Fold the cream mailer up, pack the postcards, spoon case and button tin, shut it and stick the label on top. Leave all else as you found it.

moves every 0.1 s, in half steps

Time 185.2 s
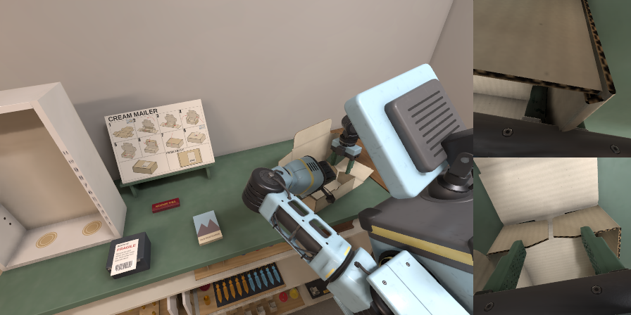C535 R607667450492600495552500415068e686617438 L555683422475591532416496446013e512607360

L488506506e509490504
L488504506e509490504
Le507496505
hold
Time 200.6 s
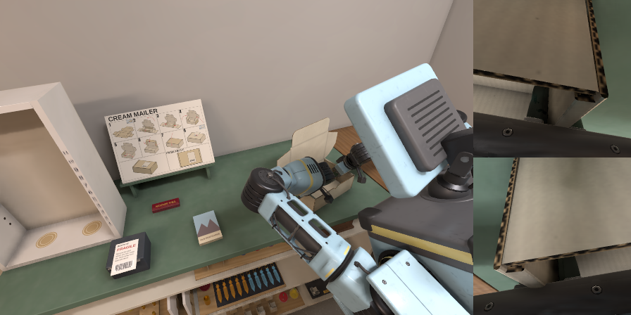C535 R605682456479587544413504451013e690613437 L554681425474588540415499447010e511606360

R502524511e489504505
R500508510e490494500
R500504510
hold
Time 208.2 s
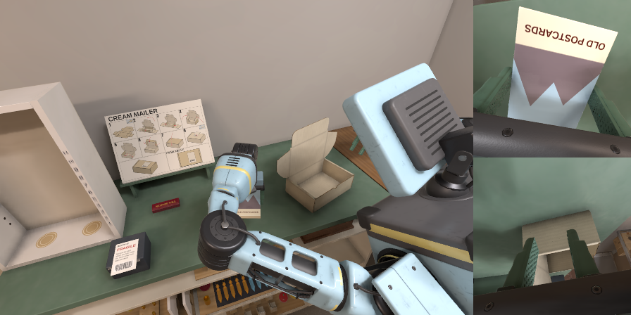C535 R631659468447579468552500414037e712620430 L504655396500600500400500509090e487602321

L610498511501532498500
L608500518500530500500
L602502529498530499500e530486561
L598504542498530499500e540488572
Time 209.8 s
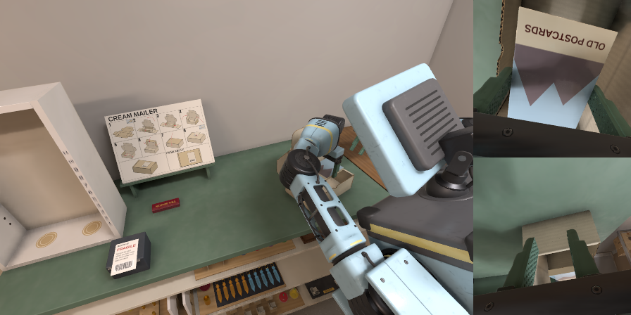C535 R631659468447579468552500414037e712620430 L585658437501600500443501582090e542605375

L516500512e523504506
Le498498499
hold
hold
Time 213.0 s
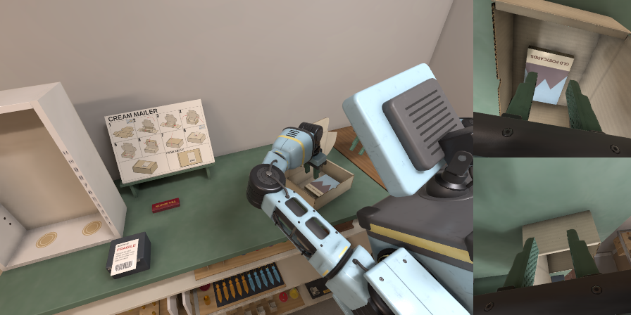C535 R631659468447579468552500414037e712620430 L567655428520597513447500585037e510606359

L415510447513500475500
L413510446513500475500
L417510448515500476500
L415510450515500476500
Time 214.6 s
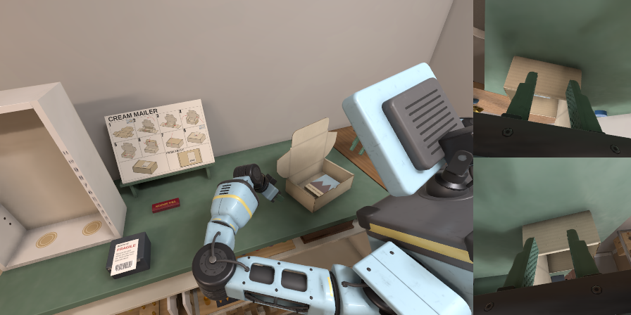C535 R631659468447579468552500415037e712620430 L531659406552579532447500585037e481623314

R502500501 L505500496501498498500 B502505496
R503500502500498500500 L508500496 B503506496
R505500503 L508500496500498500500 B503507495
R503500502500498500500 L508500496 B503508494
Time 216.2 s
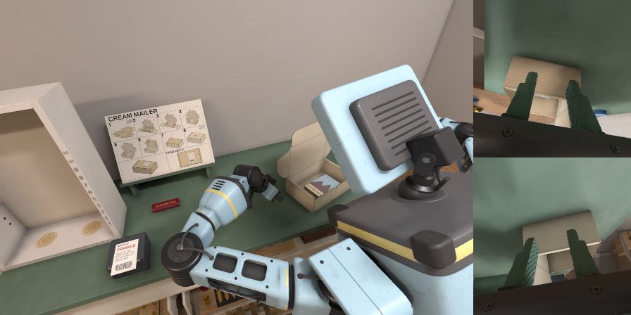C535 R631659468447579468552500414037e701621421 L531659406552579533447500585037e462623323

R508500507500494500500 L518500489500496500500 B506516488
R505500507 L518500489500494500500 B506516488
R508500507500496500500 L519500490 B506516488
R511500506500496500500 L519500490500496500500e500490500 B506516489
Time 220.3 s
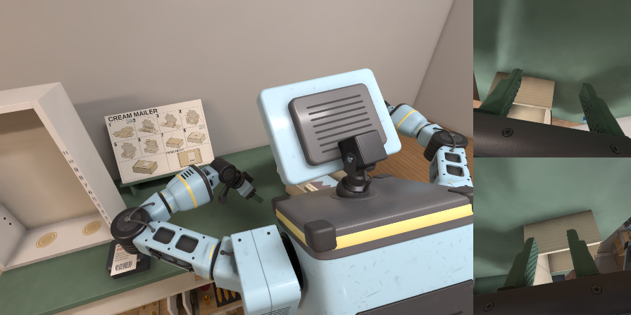C535 R631659469447579468552500414037e673620411 L509660410549583528451500587071e425620343

L393504515496508511500e486498457
L390502516496508511500
L390500516497506509500
L390502516495506509500
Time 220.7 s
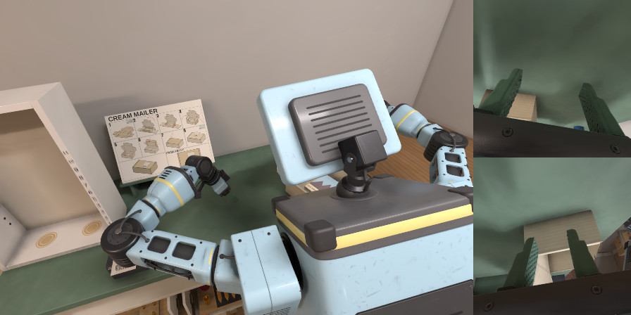C535 R631659469447579468552500414037e673620411 L483660414544587522456499590071e423621334

L390504516494508511500
L392504517496508511500
L393502515496506511500e499494502
L391502515496506511500e501492503
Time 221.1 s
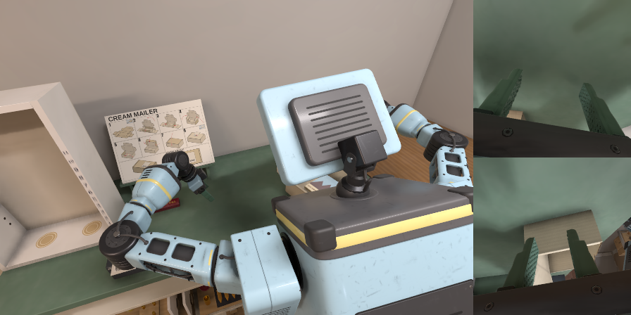C535 R631659469447579468552500414037e673620411 L462660417540590518461499592071e422621333

L392502517496508511500e504494514
L390504518496508511500e505496523
L390502516494506511500e507494528
L393502515496506511500
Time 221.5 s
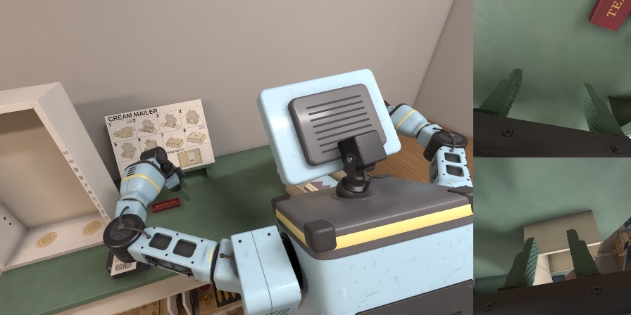C535 R630659469447579468552500414037e673620411 L436661421533593512467500594071e423620337

L394500518496508511500
L394502518496506511500
L400502518496506511500
L407502516497506509500
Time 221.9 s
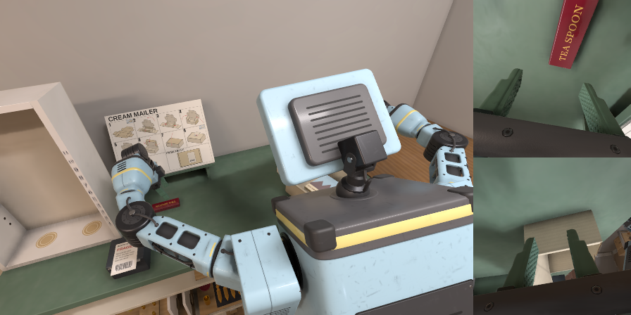C535 R630659469447579469552500414037e673620411 L414661424528596508472500596071e427619347

L432500512497504508500
L468500506
L492500504
hold
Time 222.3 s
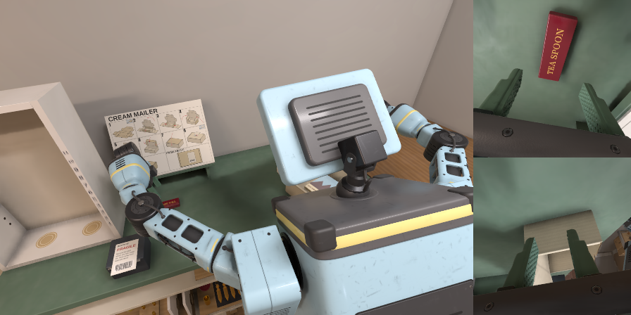C535 R631659469447579468552500414037e673620411 L407661426526596507473500596071e430618355

hold
L504520501
L506542502e495510490
L506566500500498500500
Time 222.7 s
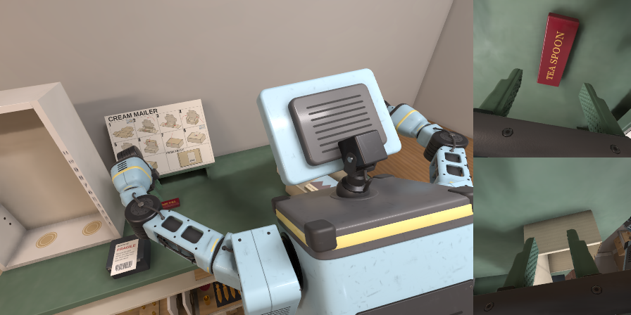C535 R631659469447579468552500414037e673620411 L408667426525597507473500596071e430620354

L508578503500496500500
L506580500
L504568501
L502544501
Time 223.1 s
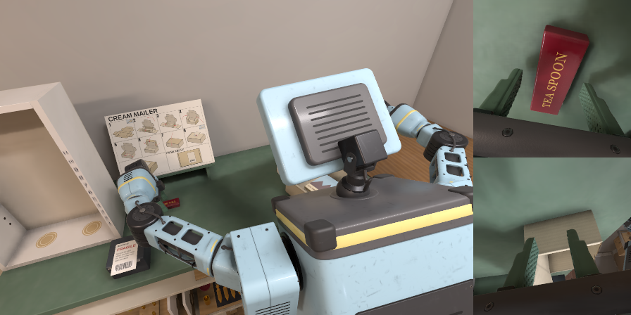C535 R630659469447579468552500414037e673620411 L409683426525597507471500596071e429626352

L502520501
hold
L498502499
L498500499500500500463
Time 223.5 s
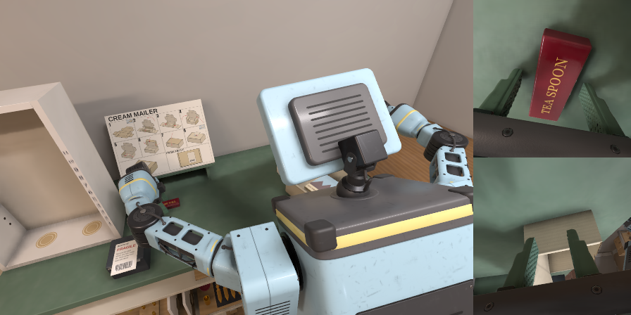C535 R631659469447579468552500414037e673620411 L409684426525597507471500596071e429627352

L500500500
hold
hold
hold
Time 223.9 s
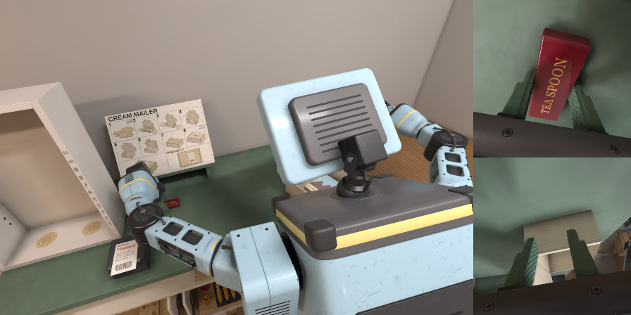C535 R631659469447579468552500414037e673620411 L409684426525597507471500596042e429627352

hold
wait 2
L500478500
L500454500
L500422500
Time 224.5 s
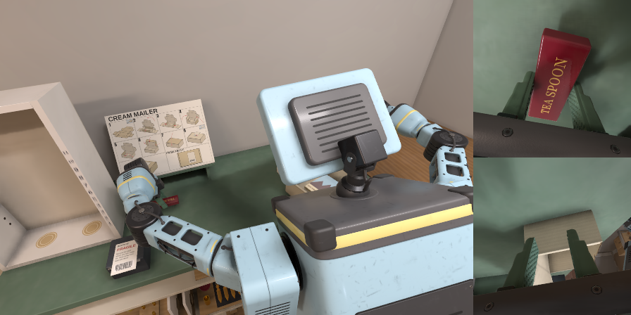C535 R630659469447579468552500414037e673620411 L409678426525597507471500596041e429626352

L502404501e503456499
L511404500
L525418496
L544436490500498500500
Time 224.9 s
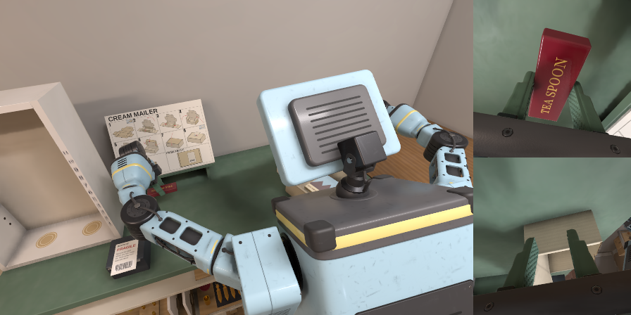C535 R631659469447579468552500414037e673620411 L413658425525597508471500596041e429618351

L563460484500496500500
L584480479500496500500
L597494477501496498500
L604500475501496498500e487498459
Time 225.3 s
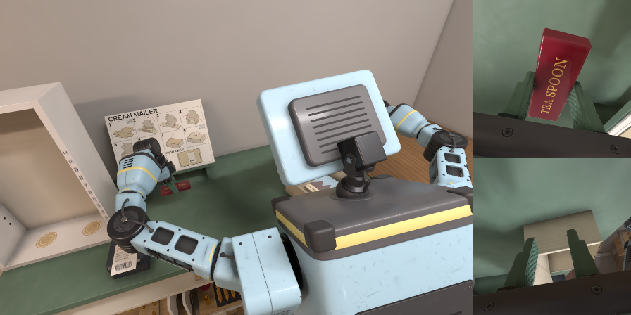C535 R630659469447579468552500414037e673620411 L428655421524597509469499595041e425617341

L607502474
L609500475499496497500
L606502476499496497500
L604500475501496498500
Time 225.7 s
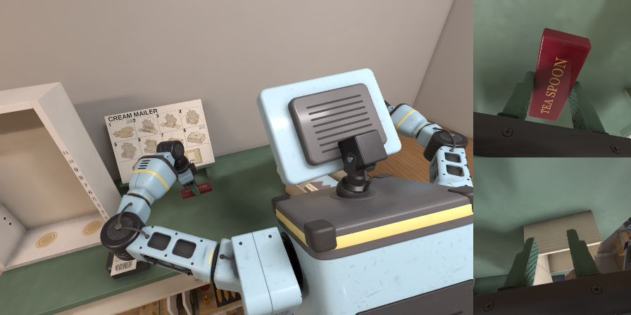C535 R631660469447579468552500414037e673620411 L454655415524597509466500594041e423617336

L605502473501496498500
L607502474501496498500e505490510
L608500477501496498500
L608500477
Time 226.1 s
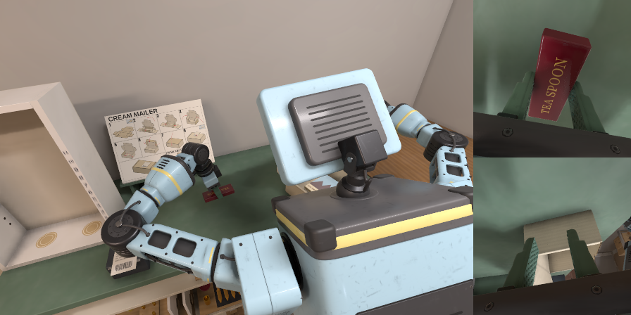C535 R631659469447579468552500414037e673620411 L476655409524597510462499593041e424616337

L604500475498496499500
L604500475498496499500
L604500475501496498500e520480545
L604500475501496498500e526474552
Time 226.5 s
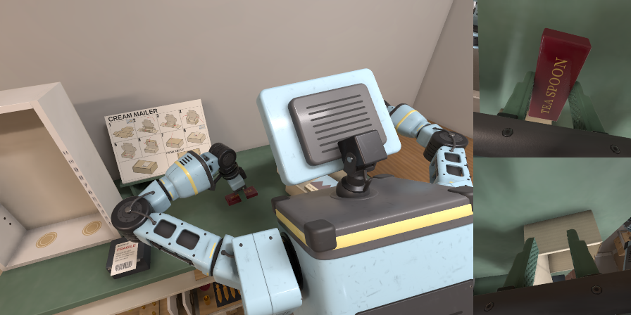C535 R630659469447579468552500414037e673620411 L496655404523597511460500592041e427613346

L604498475501496498500
L605498480
L600500487500496500500
L599500503e559472578
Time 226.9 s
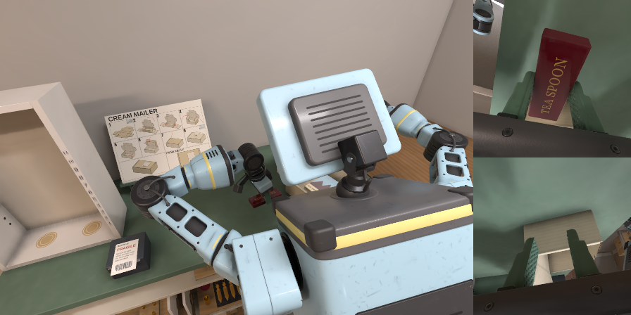C535 R630659469447579468552500414037e673620411 L521655400523597511457500590041e436608361

L595498519501496498500
L593498537501496498500
L589500548501496498500
L588500557500496500500e581486565
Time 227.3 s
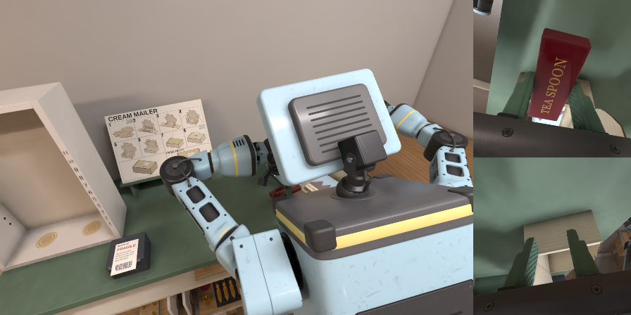C535 R631659469447579468552500414037e673620411 L541655408523597511454500589041e452604377

L588500563500496500500e587490560
L590498564503496499500e588492552
L588500563503496499500e592500547
L586500562502496501500e594502542
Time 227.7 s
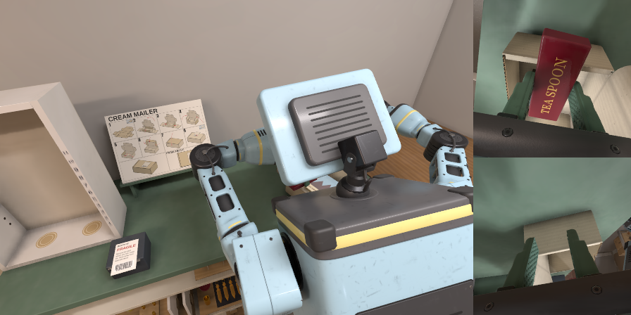C535 R631660469447579468552500414037e673620411 L560655421522597512452500587041e471603389

L586498562500496500500e596500534
L586498562501496498500
L586500562503496499500
L587498565502496501500
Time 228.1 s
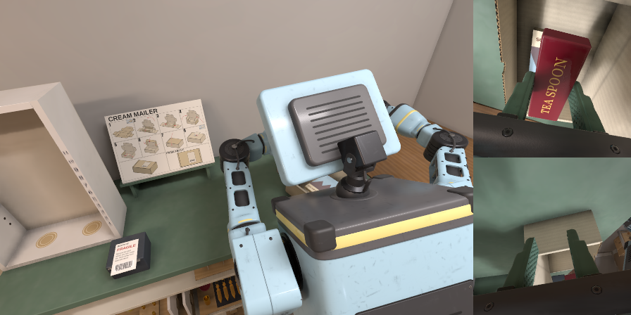C535 R630659469447579468552500414037e673620411 L579655434522597513449501586041e493604395

L581498560502496501500
L551498537e563504501
L516500514e520496498
hold
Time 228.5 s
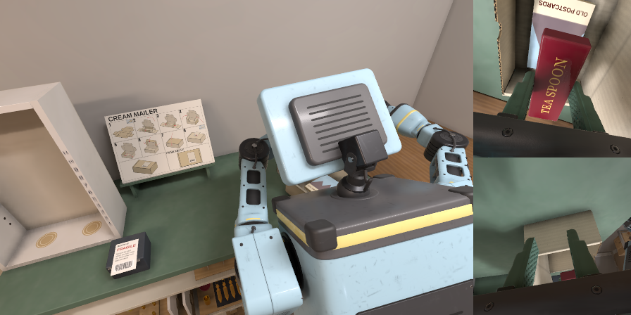C535 R631659469447579469552500414037e673620411 L588655440522597514448500585041e508605396

L496500501
hold
hold
L500514500
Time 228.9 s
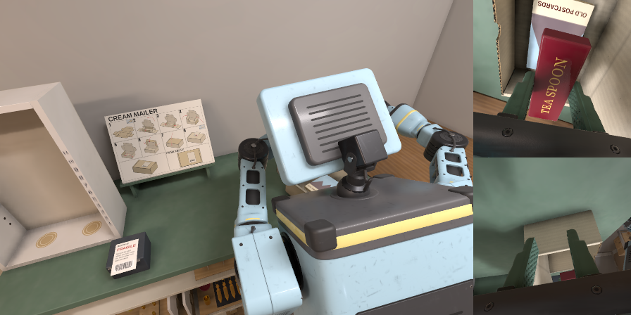C535 R631660469447579468552500414037e673620411 L588655440522597514448500585041e507605396

L501534498
L501560498
L501572498
L499574497e495532507
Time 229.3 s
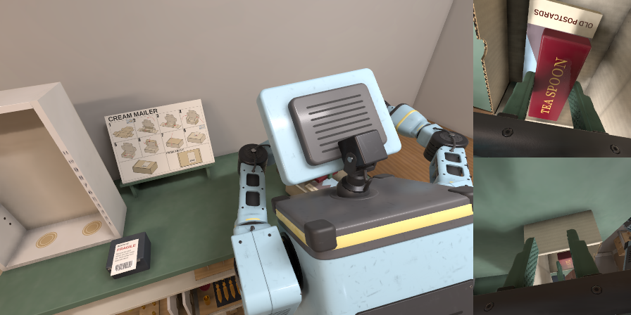C535 R631659469447579468552500414037e673620411 L588668440522597513448500585041e507611398

L499568496
L501556498
L501546498
L500528500
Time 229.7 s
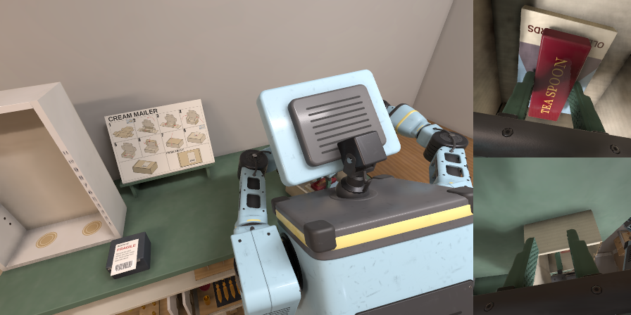C535 R631659469447579469552500414037e673620411 L588679439522597514448500585041e507618398

hold
hold
hold
L500500500500500500514
hold
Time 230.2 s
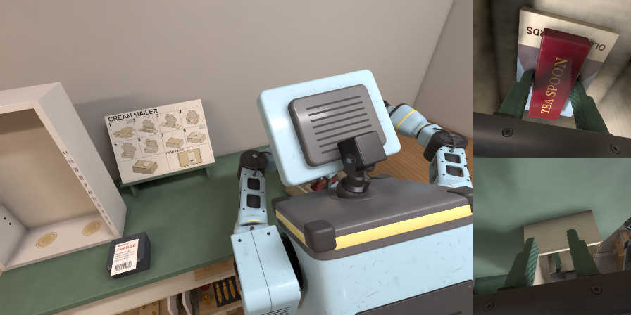C535 R631659469447579468552500414037e673620411 L588680439522597514448500585054e507618398

hold
hold
L500478500
L500436500
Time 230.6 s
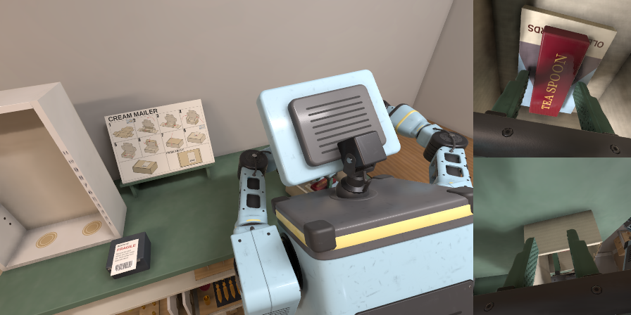C535 R631660469447579468552500414037e673620411 L588677439522597514448500585055e507618398

Re501500498 L500406500e498448493
L498400499e501446492
L489412496501500498481e486452491
L476430489501498496500
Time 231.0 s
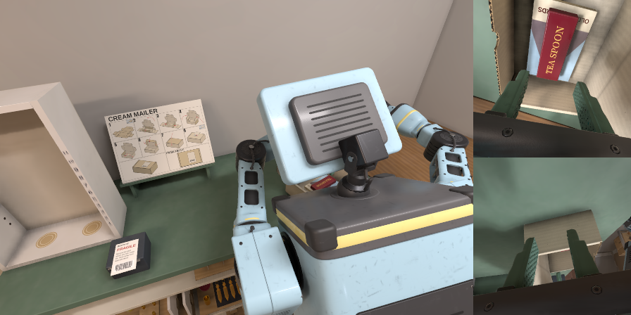C535 R631660469447579468552500414037e673620411 L587657439523596514448500585049e505607397

L461450478505498493500
L448470467506500489500
L432492459507500487500
L421506453507500487500e384500474
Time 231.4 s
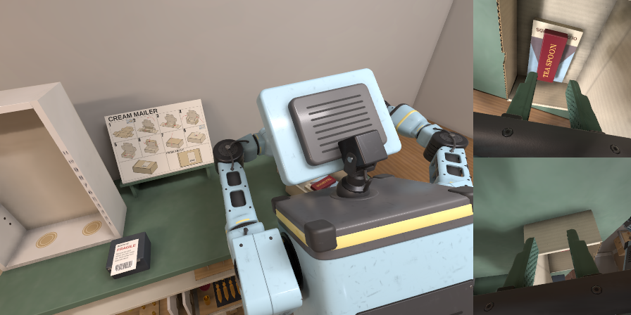C535 R631659469447579468552500414037e673620411 L574652431530593519447500585036e488604394

L414514449507502486500
L414516449507502486500
L414516448507500486500
L414516449509500486500e390522438
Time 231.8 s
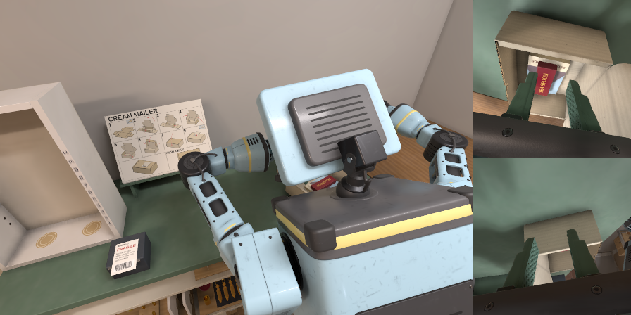C535 R630659469447579468552500414037e673620411 L558654422539589524447500585036e462607385

L414516449509500486500e391522425
L415514447507500486500
L417516447507500486500
L416516449507502486500
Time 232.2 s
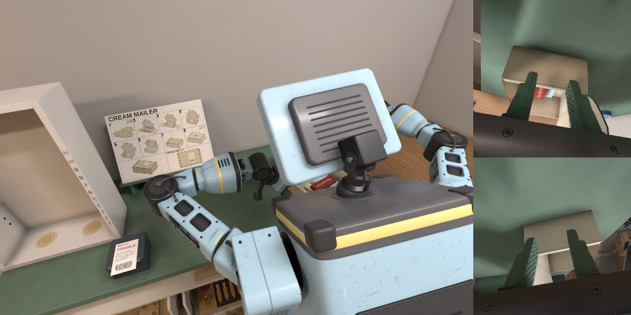C535 R631659469447579468552500414037e673620411 L537658409549581531447500585036e440614368

L434512460506502489500
L469506480502500494500
hold
hold
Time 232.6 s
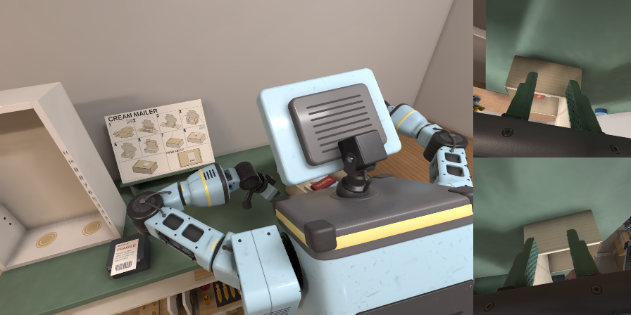C535 R631659469447579468552500414037e673620411 L531659406553579532447500585036e431618356

L500500500
L498500499
R501500498 L499500502 B500499502
R503500497500502500500 L501500504500502500500 B499498504
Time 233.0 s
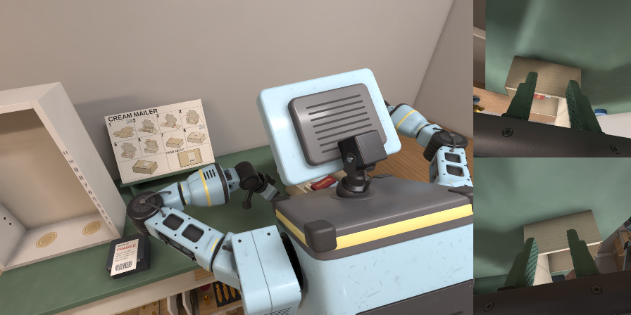C535 R630659469447579468552500414037e673620411 L530659406552579532447500585036e431618356

R506500496 B499496505
R506500494500504500500 L501500503500502500500 B499495506
R509500493500504500500 L501500504500504500500 B499494509
R512500492500504500500 L499500508500506500500 B499493511
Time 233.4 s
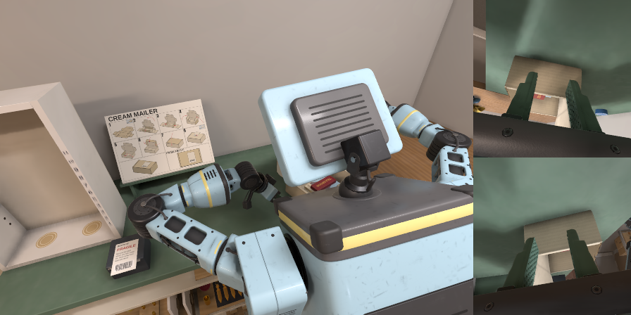C535 R631659469447579469551500414037e676620411 L531659406553579532447500585036e432618353

R511500489500504500500 L499500508500506500500 B498492512
R513500488500506500500 L500500506500506500500 B498491513
R514500486500506500500 L500500506500506500500 B498489515
R514500486500506500500 L500500511500506500500 B498488517
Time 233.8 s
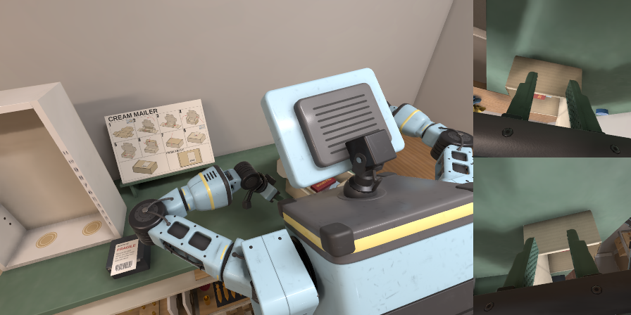C535 R631659469447579469551500414037e680621412 L530659406553579532448500585036e435619348

R515500485500508500500 L502500512500506500500 B497488518
R516500483500508500500 L500500511500508500500 B497487519
R517498481500508500500 L498500510500508500500 B497486520
R519500483500508500500 L498500513500508500500 B497486521
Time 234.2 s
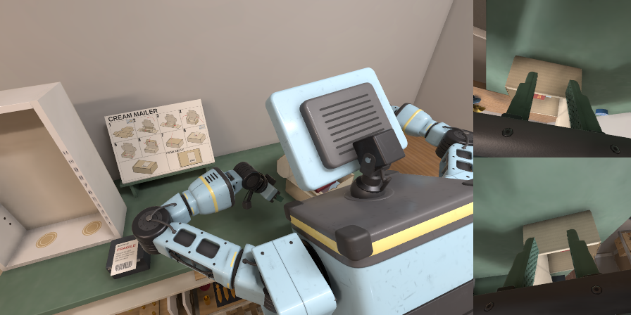C535 R631659468448579469551500414037e686621414 L530659406553579532448500585036e439620342

R520502483499508502500 L502500514500510500500 B497485522
R519500481499510502500 L500500513500510500500e503494508 B497484523
R520500479500510500500 L500500513500508500500e504494509 B497484524
R521500479500510500500 L499500513502508501500 B497484523
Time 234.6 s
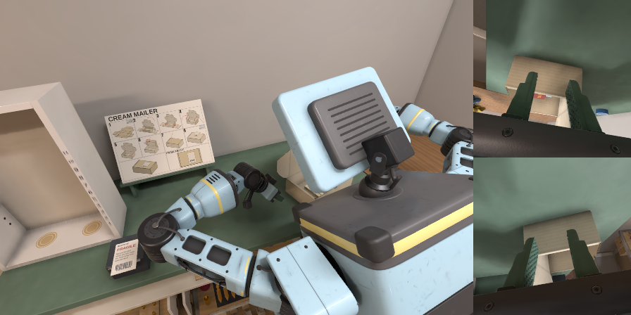C535 R631659468447579469551501414037e693622416 L531659406553579532448500585036e445619335

R519500479500510500500 L499502513500510500500 B497484524
R521500480500510500500 L499502513500510500500 B497483525
R522500481498510499500 L500500514500510500500 B496483525
R521500478500510500500 L500500514500510500500 B496483525
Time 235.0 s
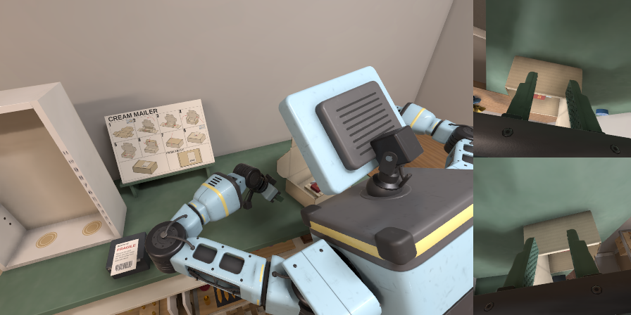C535 R631659469447579469551500414037e699622420 L531659406553579532448500585036e452620329

R520500477500510500500 L500500514500510500500 B497483524
R519500480500508500500 L498500513500510500500 B497484524
R519500481500508500500 L498502513500510500500 B497484524
R520500480500510500500 L500500513500510500500 B497484523
